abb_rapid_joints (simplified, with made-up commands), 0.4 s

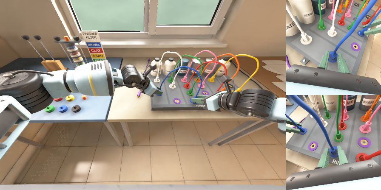R joints 123 75 -103 126 -128 39 41, 542 -277 57, 65 33 -68, 46 -89 0, 26. L joints 120 18 -97 87 -99 35 6, 601 -88 58, 30 -66 -69, -92 -39 -2, 26. Torso joints 297. Base. Head 0 48. Camera 226 0 436, 67 0 -74, 0 -100 0
T_ROB_R: MoveAbsJ [122.8,74.7,-102.6,125.7,-127.9,38.6,41.2], v10, fine, tool0;
T_ROB_R: g_MoveTo 26.0;
T_ROB_L: MoveAbsJ [120.3,17.8,-96.9,87.3,-98.6,35.4,5.8], v10, fine, tool0;
T_ROB_L: g_MoveTo 26.0;
Set_torso [297.4];
Set_base [0.0,0.0,0.0];
Set_head [0.1,48.0];

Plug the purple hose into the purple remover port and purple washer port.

T_ROB_R: MoveAbsJ [123.3,75.5,-102.3,126.7,-126.9,39.3,40.6], v20, fine, tool0;
T_ROB_R: g_MoveTo 30.2;
T_ROB_L: MoveAbsJ [120.3,18.5,-97.0,88.2,-98.9,35.5,6.1], v10, fine, tool0;
T_ROB_L: g_MoveTo 30.2;
Set_head [0.1,47.9];
